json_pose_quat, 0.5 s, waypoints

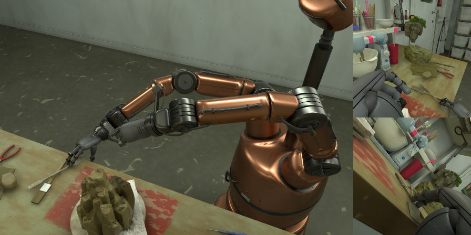R 777 -218 888, 54 22 -81, 75 31 58, 81, tips 13 -11 103, 20 89 104, 5 90 105, -8 34 56. L 623 -28 1178, 15 -75 -65, -98 -20 1, 26, tips 14 -13 90, 13 -66 91, 5 -37 62, -8 -34 55. Camera 709 615 1790, -27 -69 -67, -93 37 -1
{"right": {"position": [0.777, -0.218, 0.888], "rotation": [0.169, 0.529, 0.792, 0.253], "gripper": 0.081, "thumb": [0.013, -0.011, 0.103], "index": [0.020, 0.089, 0.104], "middle": [0.005, 0.090, 0.105], "ring": [-0.008, 0.034, 0.056]}, "left": {"position": [0.623, -0.028, 1.178], "rotation": [0.269, 0.703, -0.573, 0.324], "gripper": 0.026, "thumb": [0.014, -0.013, 0.090], "index": [0.013, -0.066, 0.091], "middle": [0.005, -0.037, 0.062], "ring": [-0.008, -0.034, 0.055]}}

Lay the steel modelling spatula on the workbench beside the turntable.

{"right": {"position": [0.776, -0.218, 0.883], "thumb": [0.012, -0.011, 0.103], "index": [0.019, 0.087, 0.105], "ring": [-0.008, 0.034, 0.055]}, "left": {"thumb": [0.014, -0.012, 0.091], "middle": [0.005, -0.036, 0.063], "ring": [-0.008, -0.034, 0.056]}}
